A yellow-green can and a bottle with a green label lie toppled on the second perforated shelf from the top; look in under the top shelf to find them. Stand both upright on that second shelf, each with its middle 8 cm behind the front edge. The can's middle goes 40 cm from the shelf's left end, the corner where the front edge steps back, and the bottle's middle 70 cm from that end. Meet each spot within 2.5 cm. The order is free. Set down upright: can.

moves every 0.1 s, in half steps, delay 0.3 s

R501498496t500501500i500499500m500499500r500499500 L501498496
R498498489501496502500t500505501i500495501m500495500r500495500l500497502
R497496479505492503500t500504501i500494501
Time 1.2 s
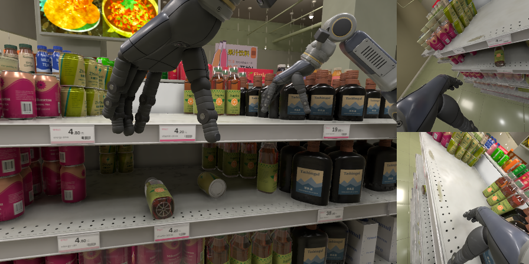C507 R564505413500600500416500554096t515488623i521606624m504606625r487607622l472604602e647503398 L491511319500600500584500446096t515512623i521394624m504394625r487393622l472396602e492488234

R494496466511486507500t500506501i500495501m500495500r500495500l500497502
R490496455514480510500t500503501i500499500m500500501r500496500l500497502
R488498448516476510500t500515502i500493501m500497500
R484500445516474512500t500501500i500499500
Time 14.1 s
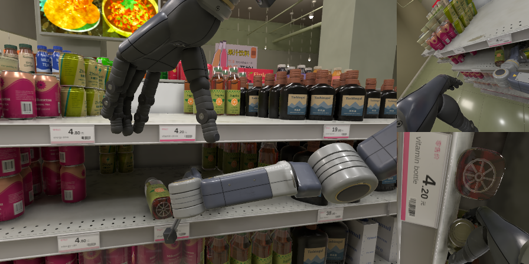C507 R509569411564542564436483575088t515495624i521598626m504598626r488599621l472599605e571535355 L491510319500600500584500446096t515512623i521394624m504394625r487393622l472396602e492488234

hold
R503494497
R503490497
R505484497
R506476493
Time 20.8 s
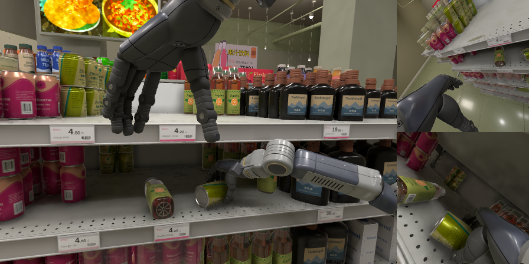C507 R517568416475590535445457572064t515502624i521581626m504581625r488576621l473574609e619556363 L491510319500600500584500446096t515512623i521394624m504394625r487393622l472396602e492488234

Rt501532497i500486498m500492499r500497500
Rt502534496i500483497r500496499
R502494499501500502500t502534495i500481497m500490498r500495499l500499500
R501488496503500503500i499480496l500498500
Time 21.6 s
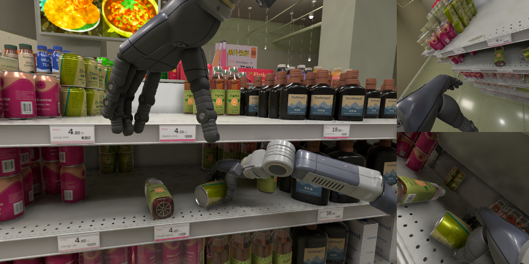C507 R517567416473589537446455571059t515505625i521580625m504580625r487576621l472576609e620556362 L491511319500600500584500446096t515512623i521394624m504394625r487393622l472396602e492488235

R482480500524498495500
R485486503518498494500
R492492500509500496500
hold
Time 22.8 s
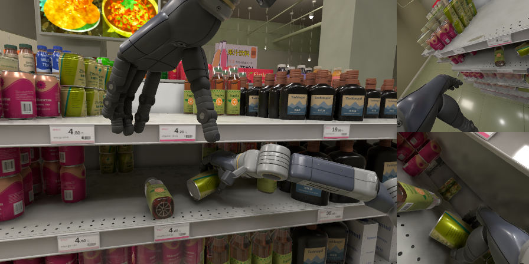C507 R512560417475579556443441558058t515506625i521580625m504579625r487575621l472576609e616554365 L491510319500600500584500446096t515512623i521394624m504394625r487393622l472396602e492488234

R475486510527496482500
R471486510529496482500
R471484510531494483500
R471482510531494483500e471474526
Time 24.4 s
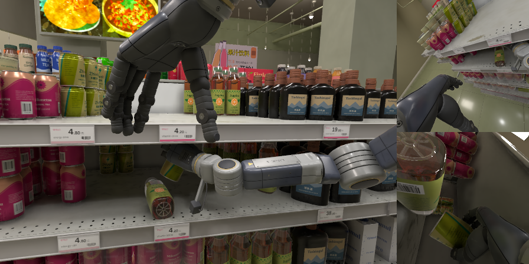C507 R482544425486514598410457493058t516506625i522580625m504579625r488575622l472576609e592536377 L491511319500600500584500446096t515512623i521394624m504394625r487393622l472396602e492488234

R465490482515490489500
R466494478513490489500
R463496475512490491500
R461498472511488490500
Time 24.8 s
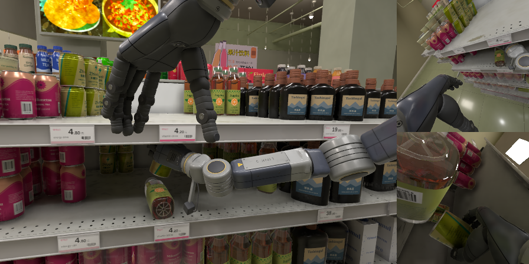C507 R474542423480503598407467483058t516506625i522580625m504579625r488575622l472576609e586532377 L491511319500600500584500446096t515512623i521394624m504394625r487393622l472396602e492488234

R463500466509488490500
R466504463509488490500
R468510460506486491500
R473514459506488491500
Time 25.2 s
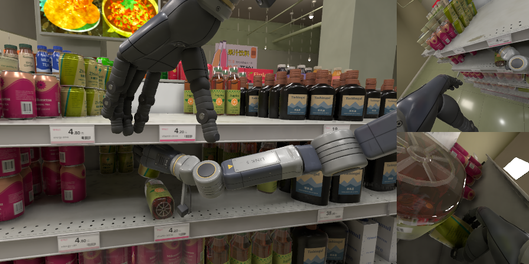C507 R465541417472496596407476472058t516506625i522580625m504579625r488575622l472576609e580528375 L491511319500600500584500446096t515512623i521394624m504394625r487393622l472396602e492488234

R478522456504488491500
R482528455504486491500e481492485
R485536451503484488500
R485540449503484488500
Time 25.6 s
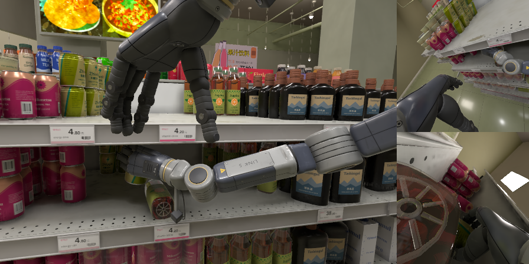C507 R457545408463494593408485463058t516506625i522580625m504579625r488575622l472576609e576527371 L491511319500600500584500446096t515512623i521394624m504394625r487393622l472396602e492488234

R487548452501482486500
R490546465501482486500
R494532480500486490500
R497518493499490494500
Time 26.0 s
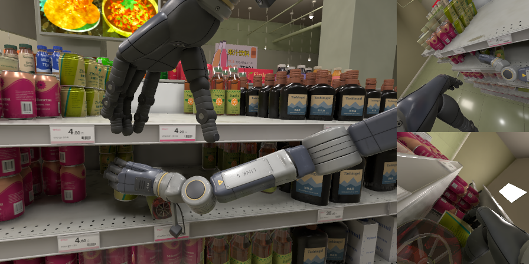C507 R452554397451496587413494451058t516506625i522580625m504579625r488575622l472576609e573527368 L491511319500600500584500446096t515512623i521394624m504394625r487393622l472396602e492488234

R500508500499494496500i498480497r501495499
R504506501499496498500
hold
R505506497499498498500
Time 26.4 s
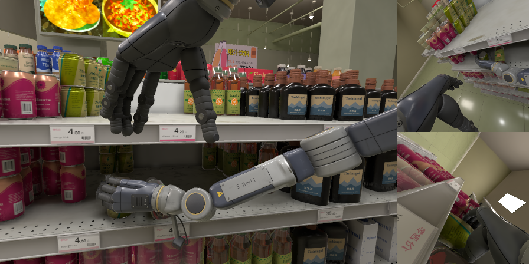C507 R450561394443499582418500443058t515506624i521580625m504579625r488575622l472576609e572526367 L491510319500600500584500446096t515512623i521394624m504394625r487393622l472396602e492488234

hold
hold
R506506493500500500500t501525498i500486498m501493499r501496499
Rt500509500i500495500m500498500r500499500
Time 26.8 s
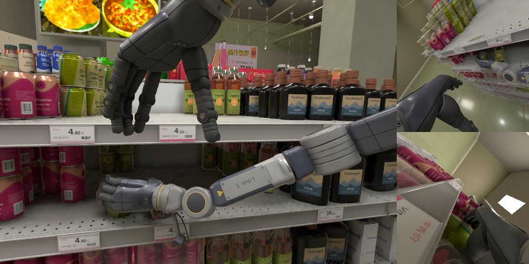C507 R450561395442500581419500442058t514506624i520579625m504579625r488575622l472576609e572526368 L491510319500600500584500446096t515512623i521394624m504394625r487393622l472396602e492488234

Rt500499500i500501500m500501500r500501500l500501500
R503504495t500498500i500502500m500502500r500502500l500503500
Rt500498500i500504500m500504500r500503500l500504500
Rt501497500i500504500m500504500r500505500l500505500
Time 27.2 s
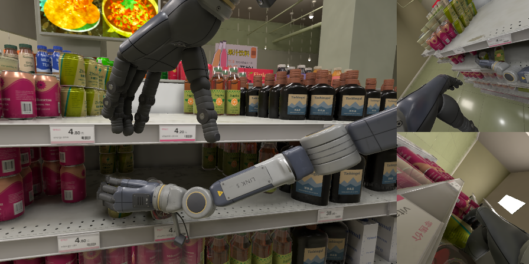C507 R450561395442500581419500442061t514504624i520580626m503580625r487576622l472576609e572526368 L491511319500600500584500446096t515512623i521394624m504394625r487393622l472396602e492488234

Rt501490500i500515500m500514500r500519500l500518497
Rt502488499i501515500m500515500r500520500l500519496
Rt501495500
Rt500502500r500505499
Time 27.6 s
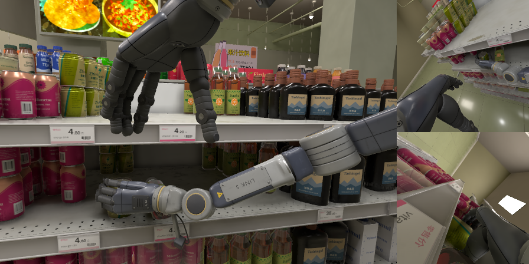C507 R449562394442500581419501442074t514498624i520587626m503586625r487584622l472585609e572526367 L491511319500600500584500446096t515512623i521394624m504394625r487393622l472396602e492488234

hold
Rt500503500m501500500
hold
hold
hold
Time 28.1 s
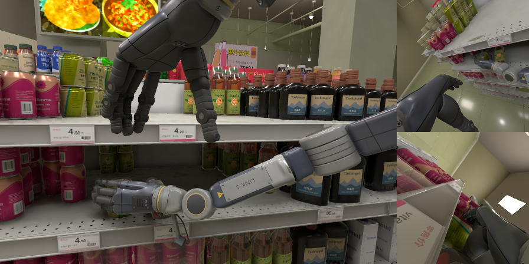C507 R449562394442500581419501442087t515496624i521598626m504598625r487598622l472599605e572526367 L491510319500600500584500446096t515512623i521394624m504394625r487393622l472396602e492488234

hold
hold
R506494499
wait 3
R508498492
R511496486502502500500
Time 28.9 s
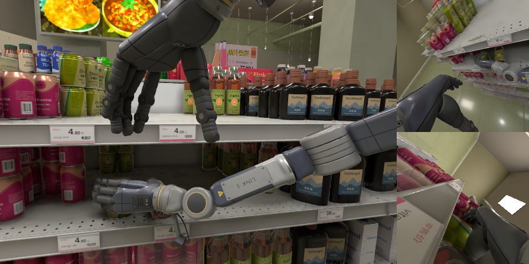C507 R450561394442500581419501442087t515496624i521598626m504598625r487598622l472599605e572526368 L491510319500600500584500446096t515512623i521394624m504394625r487393622l472396602e492488234

R517492481501504502500
R522488476501504502500
R526480469498506501500
R533470467493510503500
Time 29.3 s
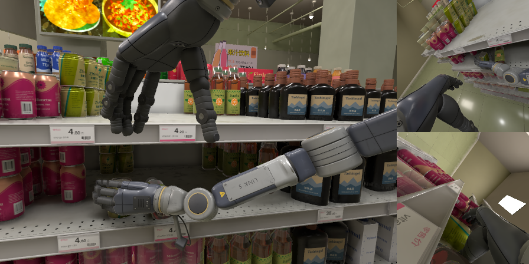C507 R452561391443499582418500443087t515496624i521598626m504598625r487599622l472599605e574528369 L491511319500600500584500446096t515512623i521394624m504394625r487393622l472396602e492488234

R542466469485510503500
R551464477477510501500e541518520
R558470491471508499500e545514525
R559482504467506498500e550514524
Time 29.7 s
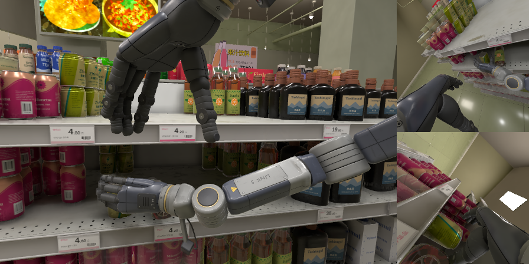C507 R458556385448504585415496448087t515496624i521598626m504598625r487599622l472599605e582533371 L491510319500600500584500446096t515512623i521394624m504394625r487393622l472396602e492488234

R556494517465504500500e550514522
R552504525465502502500e550512522
R545512529467500502500
R537516533467500502500
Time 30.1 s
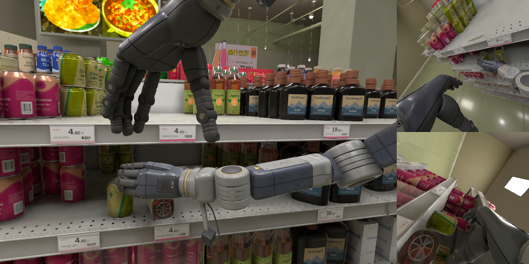C507 R471553385452526584412484455087t515496624i521598626m504598625r487599622l472599605e593537377 L491510319500600500584500446096t515512623i521394624m504394625r487393622l472396602e492488234

R529518536466498506500
R522516538467498509500
R516514537471498508500
R509510533475498509500
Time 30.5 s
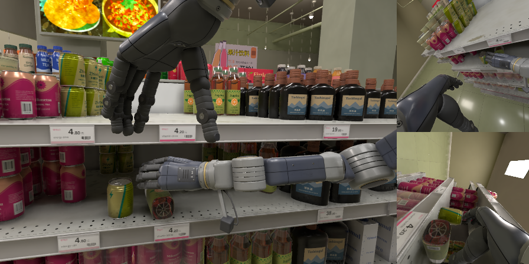C507 R479557392450545574413470460087t515496624i521598626m504598625r487599622l472599605e604539380 L491510319500600500584500446096t515512623i521394624m504394625r487393622l472396602e492488235

R501506529480500508500
R501506523484500507500
R502502511
hold
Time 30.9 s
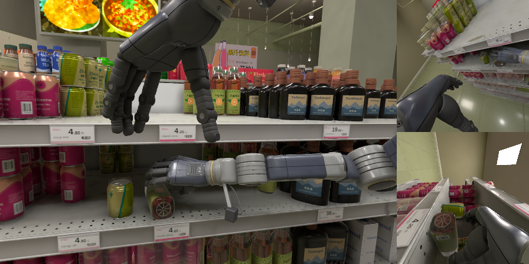C507 R480560400447556564416458466087t515496624i521598626m504598625r487599622l472599605e608540381 L491510319500600500584500446096t515512623i521394624m504394625r487393622l472396602e492488235

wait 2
R500498498
hold
R500500498
hold
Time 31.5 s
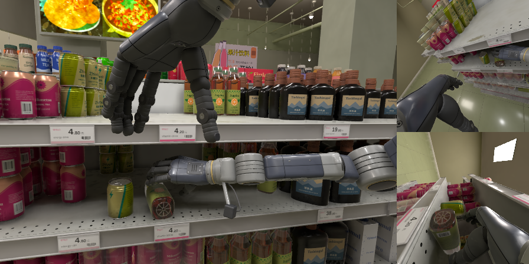C507 R480561401446557562417455468087t515496624i521598626m504598625r487599622l472599605e608540381 L491510319500600500584500446096t515512623i521394624m504394625r487393622l472396602e492488235

R500498498
hold
R502498500
R500500508496500501500
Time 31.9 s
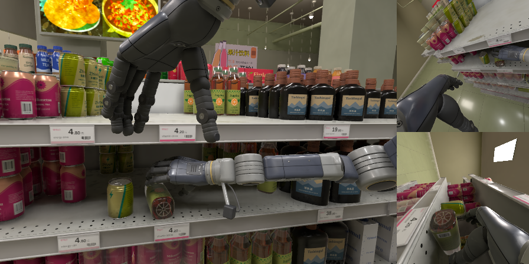C507 R480561401446557562417455468087t515496624i521598626m504598625r487599622l472599605e608540381 L491510319500600500584500446096t515512623i521394624m504394625r487393622l472396602e492488235

R498502518493498504500
R494504523491498504500
R492508527491498504500
R487510530491498504500
R483514529491498502500
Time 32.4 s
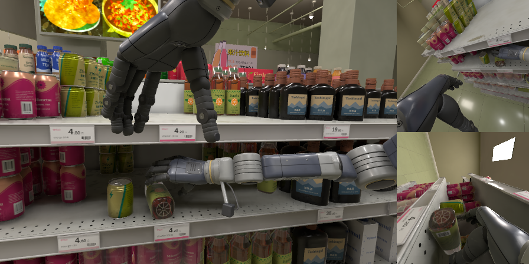C507 R479562404444558559418453469087t515496624i521598626m504598625r487599622l472599605e607539382 L491510319500600500584500446096t515512623i521394624m504394625r487393622l472396602e492488235

R478516524496498499500
R477518517499500496500
R483516510499500496500
R488510505501500496500
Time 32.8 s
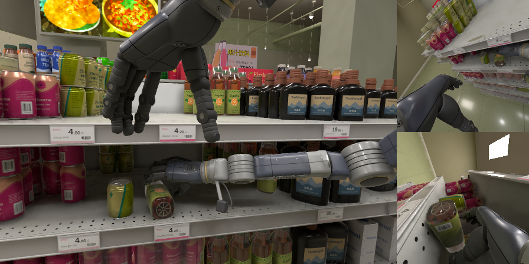C507 R475565410442561554419449471087t515496624i521598626m504598625r487599622l472599605e602536382 L491510319500600500584500446096t515512623i521394624m504394625r487393622l472396602e492488235

R493506503
R496502499
R500500500
hold
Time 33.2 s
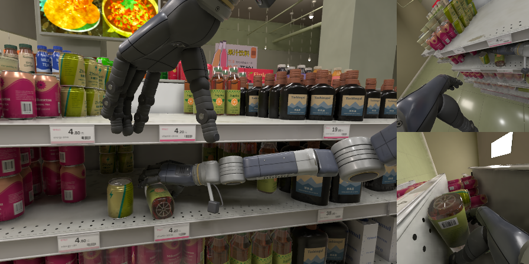C507 R471568413444563554417452471087t514496624i521598626m504598625r487599622l472599605e597534382 L491510319500600500584500446096t515512623i521394624m504394625r487393622l472396602e492488235

hold
Rt501505500i500497500m500496500r500496500l500497502
Rt501506500i500496500m500495500r500495500l500496502
R502500499500500500500m500495500r500495500
R502498499t500506500i500497500m500495500r500495500l500498501
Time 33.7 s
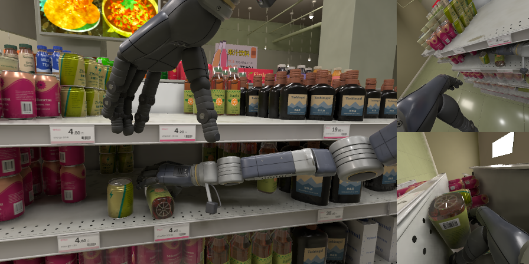C507 R471569413445563554417452471083t514498624i521596626m504596625r487596621l472597606e596534381 L491510319500600500584500446096t515512623i521394624m504394625r487393622l472396602e492488235

Rt500506500i500496500m500495500r500495500l500496501
Rt500501500m500495500r500495500l500496502
Ri500496500m500495500r500495500l500496501
Ri500497500m500495500r500495500l500492501
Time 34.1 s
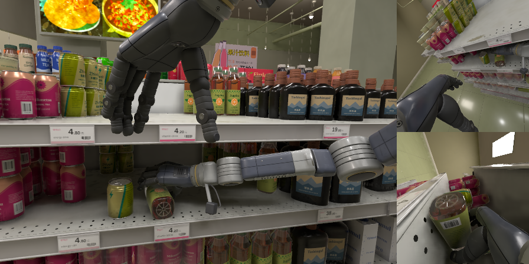C507 R471569413445563554417453471073t515503624i521592626m504590625r487591621l472594608e596534381 L491511319500600500584500446096t515512623i521394624m504394625r487393622l472396602e492488235

Ri500496500m500495500r500495500
Ri500497500m500495500r500495500l500494500
Ri500496500m500495500r500495500l500495500
Ri500496500m500495500r500495500l500495500
R502498499i500496500m499500500r500495500l500494500
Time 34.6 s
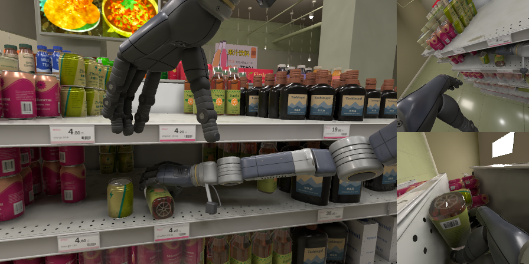C507 R470569413445563554417452471067t515503624i521587626m504583625r487583621l472583609e596534381 L491510319500600500584500446096t515512623i521394624m504394625r487393622l472396602e492488235

Ri500496500r500495500l500495500
Ri500496500r500495500l500495500
Rt500502501i500501500m500499500r500499500l500499500
Rt501516500i500494499m501496499l500504500
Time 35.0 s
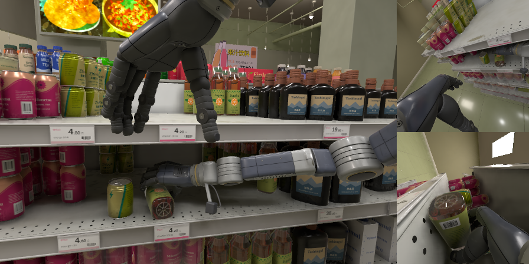C507 R470569413445563554417452471065t515502624i521582626m504582626r487577622l472576609e596534381 L491510319500600500584500446096t515512623i521394624m504394625r487393622l472396602e492488234

Rt502530497i500487498m501492498
Rt502539494i500481497m500489498r500497499
R505494495t502536494m500489498r501494499
R510490492500500502500t503536493i499477496m500485497l500496500
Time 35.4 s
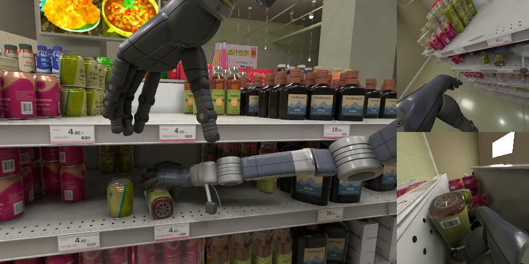C507 R470569413445563554417453471060t515506625i521582625m504581625r487577622l472578609e596534381 L491510319500600500584500446096t515512623i521394624m504394625r487393622l472396602e492488235

R518484484499500504500t503535493i499476496m501484497r501494499l500495500
R524478477501500504500t503535492i499476495m501484497
R527474473503504503500m500487497r500496500
R528472476508508500500
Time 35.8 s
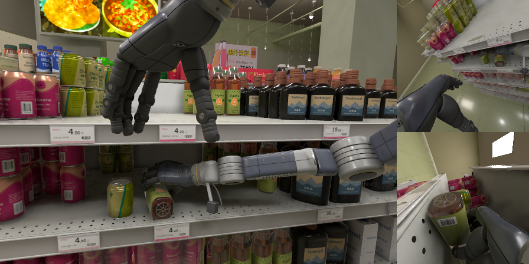C507 R472567412444563554417452471053t515511625i521579625m504578625r488572621l472576609e599535382 L491511319500600500584500446096t515512623i521394624m504394625r487393622l472396602e492488235

R527478480511508498500
R522482487511508496500
R512486491507506497500
hold
